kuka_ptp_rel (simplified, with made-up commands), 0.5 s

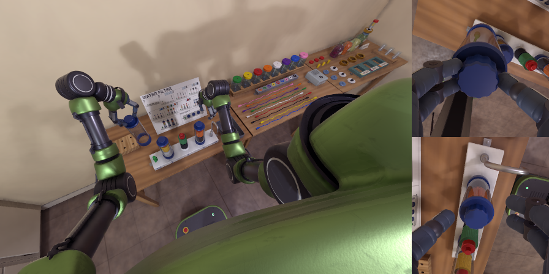R joints 11 15 104 18 -82 155, 593 -286 316, 1 0 -100, -95 -30 0, 54, tips 0 -36 146, 12 35 146, -12 35 147. L joints -8 34 102 37 -110 137, 611 82 464, 2 1 -100, 31 -95 -1, 35, tips 0 25 144, 12 -27 146, -12 -27 146. Torso joints 840. Base. Camera 96 -31 1009, 45 -23 -87, -45 -89 0

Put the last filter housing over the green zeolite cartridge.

R: GRIP(54.3)
L: PTP_REL {A1 -11.34, A2 5.07, A3 -8.63, A4 -1.12, A5 3.53, A6 0.70}
L: GRIP(20.8)
